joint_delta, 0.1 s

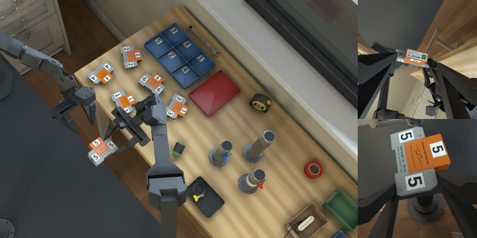R joints 51 43 66 47 106 46, 222 -43 86, -85 7 -53, 1 99 12, 47. L joints 60 0 117 53 38 -56, 191 44 135, -16 -71 -69, 96 5 -28, 55. Camera -3 -383 1352, 33 19 -93, 71 -70 11

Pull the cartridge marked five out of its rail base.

R500500500500500500490 L508535503588464399500
